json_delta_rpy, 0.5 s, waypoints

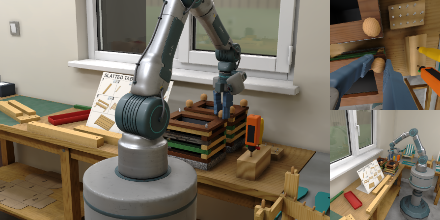R 487 -212 185, -1 0 -100, -70 -71 1, 29. Base. Camera -1130 -325 647, 94 21 -27, 22 -98 0

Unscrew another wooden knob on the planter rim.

{"arm": {"position": {"x": -1.1, "y": 1.9, "z": 2.9}, "grip": 0.50}, "base": {"forward": -0.1, "left": 0.0, "turn_left": 0.0}}
